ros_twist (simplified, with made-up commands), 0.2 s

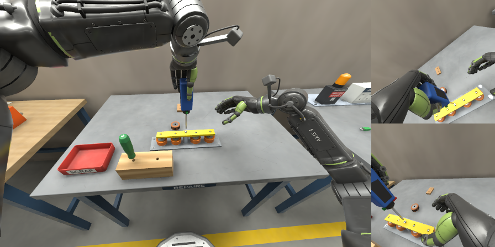R 504 -183 156, -3 75 -67, 100 4 1, 72, tips 15 3 124, 21 91 125, 4 90 125, -12 91 121, -27 90 109. L 497 -43 264, 2 0 -100, -100 -1 -2, 36, tips 15 -21 124, 21 -72 126, 4 -73 125, -12 -72 122, -27 -69 109. Base. Head -4 41. Camera 107 -8 461, 76 -5 -65, -7 -100 0

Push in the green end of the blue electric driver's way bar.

right_twist: {linear: {x: 0.000, y: 0.000, z: 0.000}, angular: {x: 0.00, y: 0.00, z: 0.00}}
right_gripper: {position: 0.073}
right_thumb: {thumb_x: 0.000, thumb_y: 0.000, thumb_z: 0.000}
right_index: {index_x: 0.000, index_y: 0.000, index_z: 0.000}
right_middle: {middle_x: 0.000, middle_y: 0.000, middle_z: 0.000}
right_ring: {ring_x: 0.000, ring_y: 0.000, ring_z: 0.000}
right_little: {little_x: 0.000, little_y: 0.000, little_z: 0.000}
left_twist: {linear: {x: -0.003, y: 0.000, z: -0.024}, angular: {x: 0.00, y: 0.00, z: 0.00}}
left_gripper: {position: 0.021}
left_thumb: {thumb_x: 0.000, thumb_y: 0.000, thumb_z: 0.000}
left_index: {index_x: 0.000, index_y: 0.000, index_z: 0.000}
left_middle: {middle_x: 0.000, middle_y: 0.000, middle_z: 0.000}
left_ring: {ring_x: 0.000, ring_y: 0.000, ring_z: 0.000}
left_little: {little_x: 0.000, little_y: 0.000, little_z: 0.000}
cmd_vel: {linear: {x: 0.000, y: 0.000}, angular: {z: 0.00}}
head: {pan: 0.00, tilt: 0.00}
